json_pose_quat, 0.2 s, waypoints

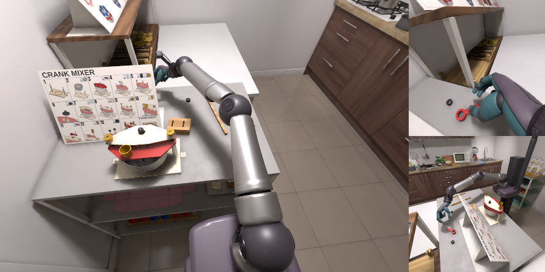R 817 317 94, -8 71 -70, 100 10 -1, 28, tips 15 25 124, 24 68 125, 6 68 125, -10 40 66, -22 39 59. Base. Camera 19 146 634, 62 -7 -78, -11 -99 0
{"arm": {"position": [0.817, 0.317, 0.094], "rotation": [0.291, -0.621, -0.681, -0.258], "gripper": 0.028, "thumb": [0.015, 0.025, 0.124], "index": [0.024, 0.068, 0.125], "middle": [0.006, 0.068, 0.125], "ring": [-0.010, 0.040, 0.066], "little": [-0.022, 0.039, 0.059]}, "base": [0.000, 0.000, 0.000]}

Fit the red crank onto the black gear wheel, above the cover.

{"arm": {"position": [0.827, 0.331, 0.091], "rotation": [0.284, -0.633, -0.668, -0.268], "thumb": [0.015, 0.024, 0.124], "index": [0.024, 0.069, 0.125], "ring": [-0.010, 0.040, 0.065], "little": [-0.021, 0.039, 0.059]}}
